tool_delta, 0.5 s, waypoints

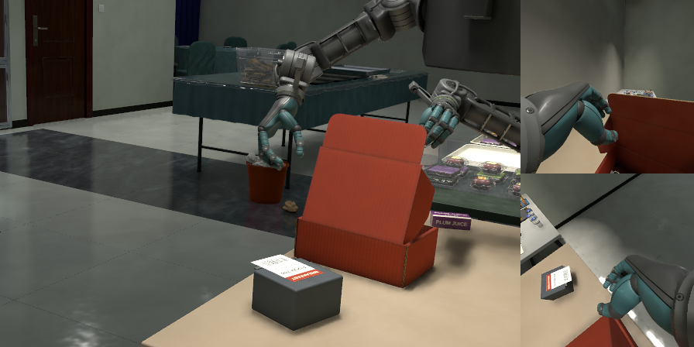R 78 285 1403, 43 73 -54, -89 44 -12, 32, tips 15 24 124, 21 70 125, 4 72 125, -12 73 122. L 357 234 1413, -56 67 -49, -19 47 86, 36, tips 15 -21 125, 21 -72 126, 4 -72 125, -12 -72 121. Base. Camera 1312, 1 23 97, 100 -6 0

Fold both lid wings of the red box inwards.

R451473445472508516503t500498500i500502500m500501500r500500500 L469476506487499457501t500500500i500500500m500500500r500500500
